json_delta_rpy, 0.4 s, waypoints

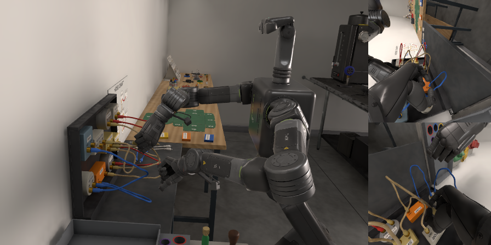R 508 77 1056, 71 -32 -63, 0 89 -46, 0, tips 17 37 105, 19 54 108, 7 45 63, -10 43 56, -22 42 50. L 410 218 973, 72 1 -70, -1 100 0, 10, tips 17 -29 106, 18 -65 108, 7 -44 74, -10 -40 66, -21 -39 60. Base. Camera 307 1227 1513, 3 -96 -29, -100 -4 4

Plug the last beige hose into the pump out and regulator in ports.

{"right": {"position": {"x": 63.9, "y": 1.0, "z": -5.6}, "rotation": {"roll": -4.5, "pitch": 0.1, "yaw": 0.0}, "thumb": {"thumb_x": 2.4, "thumb_y": 14.4, "thumb_z": -7.5}, "index": {"index_x": 3.0, "index_y": -13.8, "index_z": -8.5}, "middle": {"middle_x": 0.0, "middle_y": -0.1, "middle_z": 0.5}, "ring": {"ring_x": -0.1, "ring_y": 0.2, "ring_z": -0.1}, "little": {"little_x": 0.6, "little_y": -0.4, "little_z": 0.4}}, "left": {"position": {"x": 0.5, "y": -0.1, "z": -0.2}, "rotation": {"roll": 0.1, "pitch": 0.0, "yaw": 0.0}, "thumb": {"thumb_x": 0.0, "thumb_y": 0.2, "thumb_z": 0.1}, "index": {"index_x": -0.4, "index_y": 0.2, "index_z": -0.2}, "middle": {"middle_x": 0.1, "middle_y": -0.1, "middle_z": -0.3}, "ring": {"ring_x": -0.1, "ring_y": 0.6, "ring_z": 0.0}, "little": {"little_x": 1.0, "little_y": -0.1, "little_z": 0.0}}}
